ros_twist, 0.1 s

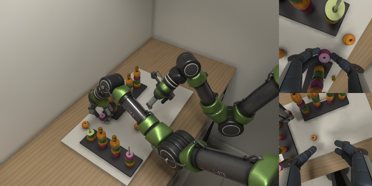R 519 -106 174, 31 -14 -94, -40 -91 0, 47, tips 0 -32 146, 12 31 147, -12 31 147. L 743 -11 72, 0 0 -100, 99 10 0, 27, tips 0 21 145, 12 -21 146, -12 -23 146. Base. Camera 300 519 900, 30 -63 -71, -90 -43 0

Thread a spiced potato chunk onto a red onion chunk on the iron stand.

right_twist: {linear: {x: 0.111, y: 0.090, z: -0.133}, angular: {x: -0.01, y: 0.00, z: 0.18}}
right_gripper: {position: 0.047}
right_thumb: {thumb_x: 0.000, thumb_y: 0.000, thumb_z: 0.000}
right_index: {index_x: 0.000, index_y: 0.000, index_z: 0.000}
right_middle: {middle_x: 0.000, middle_y: 0.000, middle_z: 0.000}
left_twist: {linear: {x: -0.005, y: 0.116, z: 0.158}, angular: {x: -0.02, y: -0.01, z: 0.77}}
left_gripper: {position: 0.012}
left_thumb: {thumb_x: 0.000, thumb_y: 0.000, thumb_z: 0.000}
left_index: {index_x: 0.000, index_y: 0.000, index_z: 0.000}
left_middle: {middle_x: 0.000, middle_y: 0.000, middle_z: 0.000}
cmd_vel: {linear: {x: 0.000, y: 0.000}, angular: {z: 0.00}}
